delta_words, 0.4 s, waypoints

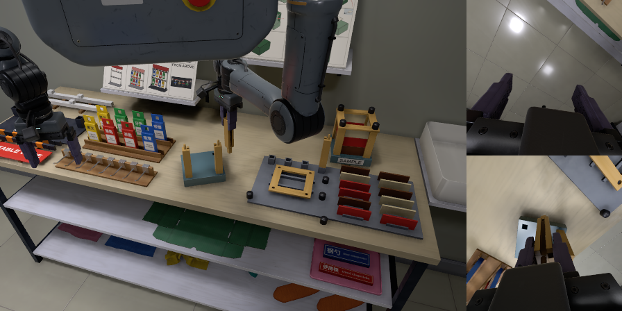R -20 587 935, 1 100 -1, 56 -1 -83, 27. L -446 505 645, 0 100 0, 99 0 12, 94. Base. Camera 1555, -1 61 79, 100 1 0

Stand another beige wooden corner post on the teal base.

R left 144 down 10 away 14 cw 21 close 27 L right 0 tipaway 0 B500500500
